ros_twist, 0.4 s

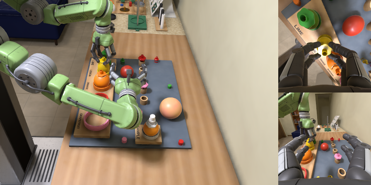R 530 -80 1061, 1 100 0, 100 -1 0, 98, tips 18 -57 147, 18 57 146, -18 57 147, -18 -56 146. L 414 122 971, -1 0 -100, 87 -50 -1, 19, tips 19 17 146, 18 -18 146, -18 -18 146, -18 18 146. Base. Camera 519 -843 1604, 6 76 -65, 100 -3 6

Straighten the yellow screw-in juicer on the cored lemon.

right_twist: {linear: {x: 0.000, y: 0.000, z: 0.000}, angular: {x: 0.00, y: 0.00, z: 0.00}}
right_gripper: {position: 0.098}
right_thumb: {thumb_x: 0.000, thumb_y: 0.000, thumb_z: 0.000}
right_index: {index_x: 0.000, index_y: 0.000, index_z: 0.000}
right_middle: {middle_x: 0.000, middle_y: 0.000, middle_z: 0.000}
right_ring: {ring_x: 0.000, ring_y: 0.000, ring_z: 0.000}
left_twist: {linear: {x: -0.001, y: -0.001, z: -0.002}, angular: {x: 0.00, y: 0.00, z: 0.00}}
left_gripper: {position: 0.000}
left_thumb: {thumb_x: 0.000, thumb_y: 0.000, thumb_z: 0.000}
left_index: {index_x: 0.000, index_y: 0.000, index_z: 0.000}
left_middle: {middle_x: 0.000, middle_y: 0.000, middle_z: 0.000}
left_ring: {ring_x: 0.000, ring_y: 0.000, ring_z: 0.000}
cmd_vel: {linear: {x: 0.000, y: 0.000}, angular: {z: 0.000}}
